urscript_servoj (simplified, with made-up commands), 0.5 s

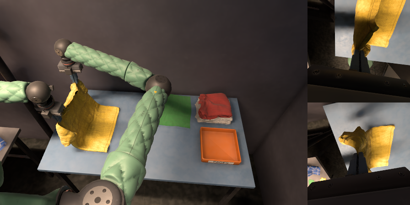R joints 83 30 -78 92 87 -100 72, 821 -61 251, -7 2 -100, -18 -98 0, 3. L joints 98 33 -96 127 89 -83 -104, 572 1 251, 7 -2 -100, -31 -95 0, 2. Torso joints 681. Base. Camera -86 -366 1097, 63 -9 -77, -15 -99 -1
right: servoj([1.4403, 0.5213, -1.3561, 1.6140, 1.5248, -1.7384, 1.2595])
right: rq_move(249)
left: servoj([1.7093, 0.5722, -1.6841, 2.2191, 1.5599, -1.4545, -1.8136])
left: rq_move(251)
set_torso([0.681])
set_base([0.000, 0.000, 0.0000])

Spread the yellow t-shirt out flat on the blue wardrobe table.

right: servoj([1.4622, 0.5085, -1.3438, 1.6040, 1.5430, -1.7455, 1.2645])
right: rq_move(243)
left: servoj([1.7377, 0.5861, -1.6654, 2.2205, 1.6027, -1.4842, -1.8230])
left: rq_move(255)
set_torso([0.685])
set_base([0.000, 0.000, -0.0001])
